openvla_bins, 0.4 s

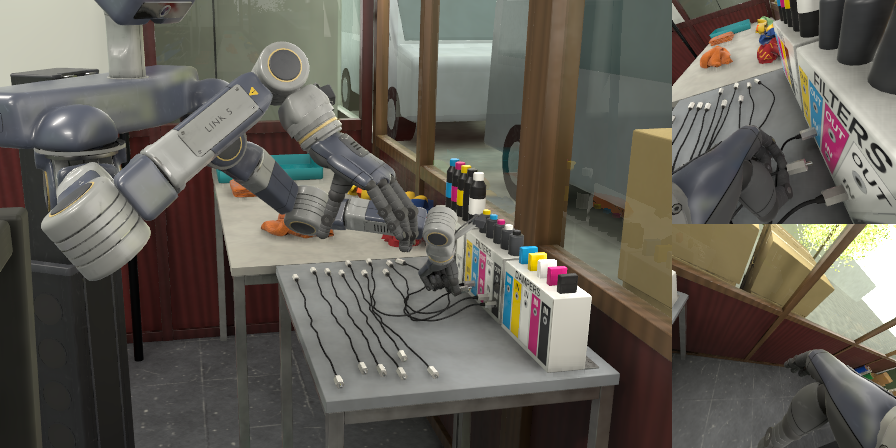R 39 14 1028, 0 96 28, 95 9 -31, 96, tips 15 -12 123, 21 106 124, 4 106 125, -13 107 122, -28 104 102. L 276 168 1815, 37 89 26, 31 14 -94, 0, tips 16 -38 106, 19 -52 107, 6 -45 63, -10 -43 56, -22 -42 51. Base. Camera 692, 0 -96 -28

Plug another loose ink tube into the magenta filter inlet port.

128 128 128 128 128 128 255 128 128 128 128 128 128 128 128 128 128 128 128 128 128 128 140 133 133 122 107 129 0 128 128 128 128 128 128 128 128 128 128 128 128 128 128 128 128 128 128
